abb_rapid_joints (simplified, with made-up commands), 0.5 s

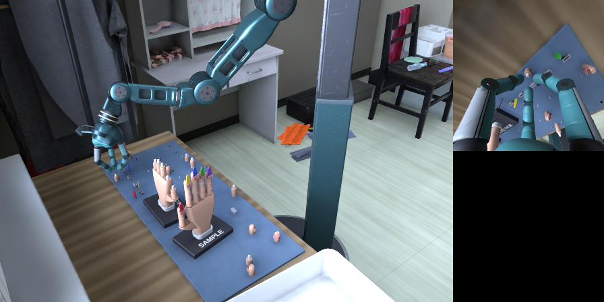R joints -28 38 66 21 -70 146, 557 296 67, 0 0 -100, -50 -87 0, 20, tips 0 -18 153, 16 9 153, -16 9 152. Torso joints 683. Base. Camera -41 1267 783, 19 -82 -53, -98 -20 -4
MoveAbsJ [-27.9,37.9,65.7,21.5,-69.6,146.4], v10, fine, tool0;
g_MoveTo 19.7;
Set_thumb [0.0,-18.1,152.6];
Set_index [15.9,9.2,152.7];
Set_middle [-15.6,9.0,152.3];
Set_torso [683.1];
Set_base [0.0,0.0,0.0];

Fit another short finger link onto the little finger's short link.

MoveAbsJ [-28.1,37.9,63.7,21.7,-67.7,145.6], v20, fine, tool0;
g_MoveTo 19.8;
Set_thumb [0.0,-18.5,153.0];
Set_index [15.8,9.6,152.7];
Set_middle [-15.3,8.9,152.4];
Set_base [-0.1,0.0,0.0];
